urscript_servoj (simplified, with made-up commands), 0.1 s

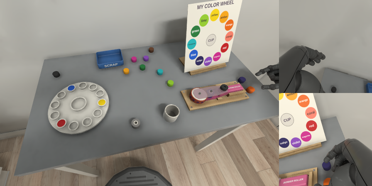R joints 96 100 -99 90 147 -43 -10, 445 -493 73, 17 73 -66, 97 -23 0, 31, tips 15 15 124, 16 78 126, 6 43 75, -10 40 66, -21 39 60. L joints 41 77 14 121 77 -87 84, 454 373 300, 45 -55 -71, -77 -64 0, 96, tips 15 12 123, 21 -106 124, 4 -106 125, -13 -107 122, -28 -104 102. Torso joints 184. Base. Camera 149 -6 455, 57 -5 -82, -7 -100 1
right: servoj([1.6749, 1.7407, -1.7279, 1.5673, 2.5575, -0.7494, -0.1748])
right: rq_move(173)
right: set_thumb([0.015, 0.015, 0.124])
right: set_index([0.016, 0.078, 0.126])
right: set_middle([0.006, 0.043, 0.075])
right: set_ring([-0.010, 0.040, 0.066])
right: set_little([-0.021, 0.039, 0.060])
left: servoj([0.7207, 1.3375, 0.2493, 2.1176, 1.3451, -1.5120, 1.4668])
left: rq_move(0)
left: set_thumb([0.015, 0.012, 0.123])
left: set_index([0.021, -0.106, 0.124])
left: set_middle([0.004, -0.106, 0.125])
left: set_ring([-0.013, -0.107, 0.122])
left: set_little([-0.028, -0.104, 0.102])
set_torso([0.184])
set_base([0.000, 0.000, 0.0000])

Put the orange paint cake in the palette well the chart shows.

right: servoj([1.6583, 1.6935, -1.7911, 1.4871, 2.6192, -0.7628, -0.3373])
right: set_thumb([0.015, 0.015, 0.125])
right: set_index([0.016, 0.079, 0.126])
right: set_little([-0.021, 0.039, 0.059])
left: servoj([0.7198, 1.3366, 0.2506, 2.1181, 1.3446, -1.5121, 1.4666])
set_base([0.000, 0.000, -0.0001])
